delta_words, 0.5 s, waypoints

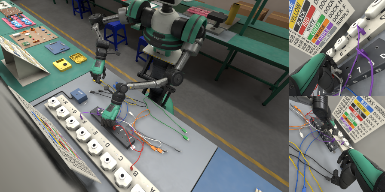R -226 676 719, 0 100 0, -26 0 -97, 12, tips 17 28 106, 18 66 107, 6 43 75, -10 40 66, -22 39 60. L -147 753 449, 6 97 -25, 60 16 78, 0, tips 15 -35 106, 19 -54 110, 7 -46 62, -10 -43 56, -22 -42 51. Base. Camera 796, 4 74 67, 100 -6 0

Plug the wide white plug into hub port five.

R left 1 down 1 near 2 tipaway 0 open 1t500500500i500500500m500501500r500500500l500500500 L up 3 near 1 tipaway 0 open 13t503509501i499487498m499502514r500502506l500502505 B500500500
